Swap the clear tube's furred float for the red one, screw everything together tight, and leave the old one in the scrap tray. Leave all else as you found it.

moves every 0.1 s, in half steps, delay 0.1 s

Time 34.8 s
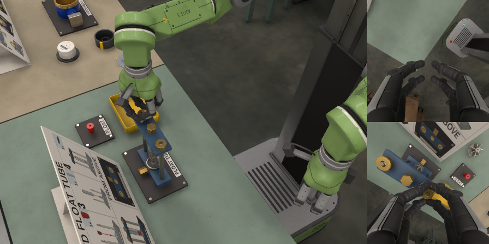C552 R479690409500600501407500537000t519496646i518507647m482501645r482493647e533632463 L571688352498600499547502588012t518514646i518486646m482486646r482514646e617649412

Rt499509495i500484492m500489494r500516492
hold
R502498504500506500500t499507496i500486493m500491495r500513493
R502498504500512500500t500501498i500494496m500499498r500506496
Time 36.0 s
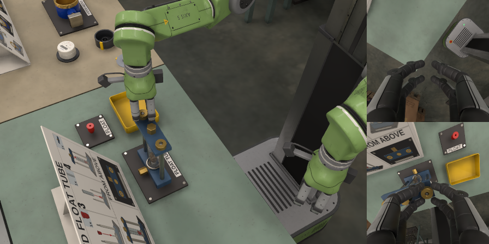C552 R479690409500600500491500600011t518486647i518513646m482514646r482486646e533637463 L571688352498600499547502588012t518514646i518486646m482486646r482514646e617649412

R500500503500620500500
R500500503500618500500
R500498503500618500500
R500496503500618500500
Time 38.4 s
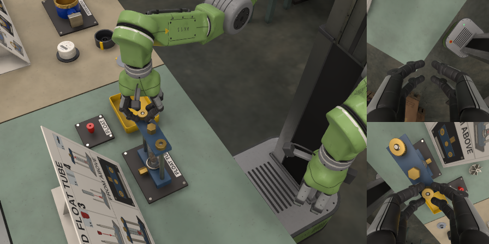C552 R479690409500600500400500501011t518486646i518514647m482514646r482487646e531651461 L571688352498600499547502588012t518514646i518486646m482486646r482514646e617649412

R502498501
Rt500505500i500495500m500495500r500505500
hold
Rt500505500i500495500m500495500r500505500
Rt500499500i500495500m500495500r500505500
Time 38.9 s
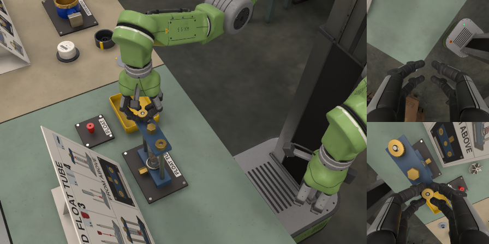C552 R479690409500600500400500502005t518490647i518511647m482511647r482490647e531651461 L571688352498600499547502588012t518514646i518486646m482486646r482514646e617649412

Rt500499500i500495500m500495500r500505500
Rt500503499i500496499m500497499r500503499
Rt500508497i500492496m500493496r500507496
Rt500509497i500491495m500491495r500509495
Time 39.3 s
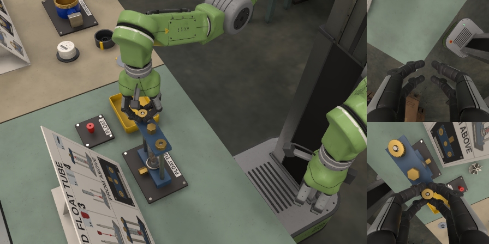C552 R479690409500600500400500502002t518490647i518507647m482507647r482493647e531651461 L571688352498600499547502588012t518514646i518486646m482486646r482514646e617649412

R502498504500496500500t500508497i500490495m500490495r500510495
R502498504500488500500t500508496i500488494m500488494r500512494
R502498504500462500500t500509496r500513494
R502498504500422500500m500488494
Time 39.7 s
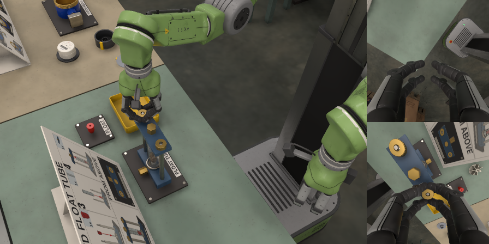C552 R479690409500600500400500498000t519494646i518506646m482506646r482494646e531651461 L571688352498600499547502588012t518514646i518486646m482486646r482514646e617649412

R502498504500394500500
R500498503500384500500i500486493m500487494r500513494
R500498503500382500500t500510496i500484492m500485493r500515493
R502498504500380500500t500511495i500482491m500483492r500517492
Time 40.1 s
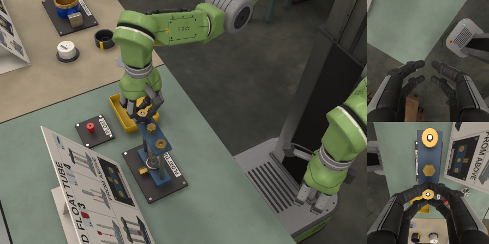C552 R479690409500600500421500438000t519495646i518506646m482506646r482494646e531650461 L571688352498600499547502588012t518514646i518486646m482486646r482514646e617649412

R502498504500380500500t500512494i500481490m500482491r500518490
R500498503500382500500r500519490
R500498503500382500500
R502498504500382500500
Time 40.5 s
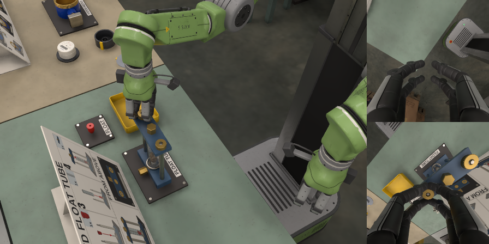C552 R479690409499600500494500400000t519495646i518506646m482505646r482495646e532649462 L571688352498600499547502588012t518514646i518486646m482486646r482514646e617649412

R502498504500380500500
R500498503500382500500
R500498503500382500500
R502496504500382500500
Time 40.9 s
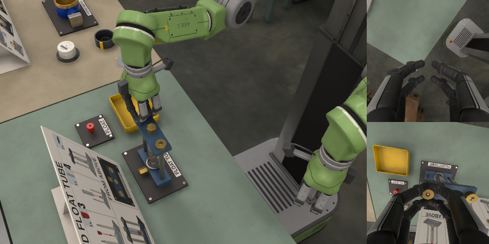C552 R479690409500600500570500429000t519495646i518506646m482505646r482495646e532647462 L571688352498600499547502588012t518514646i518486646m482486646r482514646e617649412

R502498504500382500500
R502498504500382500500
R502498504500382500500
R502498504499380502500
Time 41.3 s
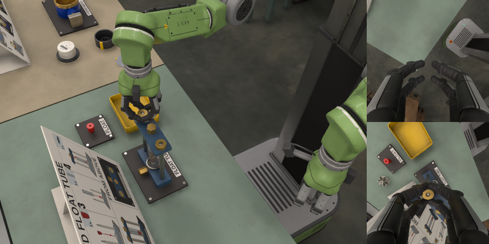C552 R479690409500600500600500503000t519495646i518506646m482505646r482495646e532644462 L571688352498600499547502588012t518514646i518486646m482486646r482514646e617649412

R502498504499380502500e502478501
R502498504500382500500
R500498503500382500500
R500498503500382500500
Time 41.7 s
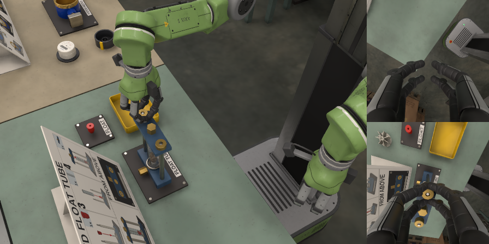C552 R479690409500600500564500577000t519495646i518506646m482505646r482495646e533641463 L571688352498600499547502588012t518514646i518486646m482486646r482514646e617648412

R502498504500382500500
R502498504500382500500
R500498503500380500500
R500498503498380499500
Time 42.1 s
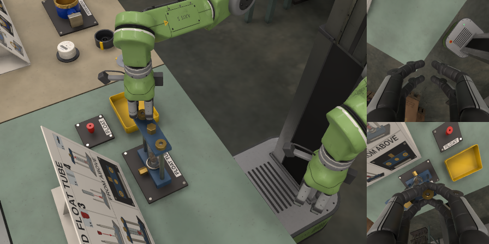C552 R479690409500600501486499599000t519495646i518506646m482505646r482495646e533637463 L571688352498600499547502588012t518514646i518486646m482486646r482514646e617648412

R502498504498382499500
R500498503500382500500
R500498503500408500500
R500498503500450500500
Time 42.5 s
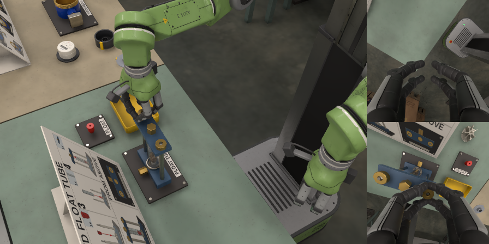C552 R479690409500600501417500556000t519495646i518506646m482505646r482495646e533634463 L571688352498600499547502588012t518514646i518486646m482486646r482514646e617648412

R502498504
Rt499508496i500487494m500488494r500513494
hold
R500498503500506500500t500506497i500489495m500489495r500511495
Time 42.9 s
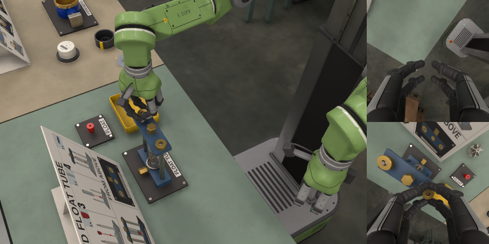C552 R479690409500600501407500536000t519495646i518506646m482505646r482495646e533633463 L571688352498600499547502588012t518514646i518486646m482486646r482514646e617648412

R500498503499512502500t500501499i500496498m500497498r500504498
R500498503499538502500t500494500i500504500m500505500r500495500
R502498504500578500500t500492501i500508501m500508501r500492501
R500498503498606499500
